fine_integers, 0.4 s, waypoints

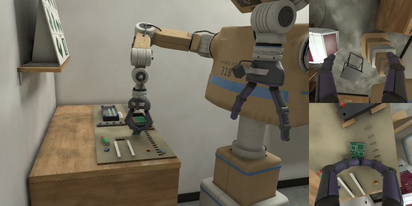R 365 -260 39, -1 0 -100, -82 58 0, 4, tips 0 -11 130, 0 10 130. L 279 254 233, 0 0 -100, 0 -100 0, 126, tips 0 75 146, 0 -74 147. Base. Camera 740 640 413, -43 -87 -25, -90 43 4
36499,-25968,3924,14391,-27880,-50,418,0,-1101,13025,0,977,13049,27949,25369,23252,-31403,-14,36,12610,0,7456,14602,0,-7406,14654,0,0,0

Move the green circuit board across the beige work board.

38056,-28089,4098,21985,-22407,-39,0,0,-350,12560,0,-211,12335,27934,25379,23271,-31395,-12,38,12610,0,7457,14601,0,-7406,14654,0,3,0
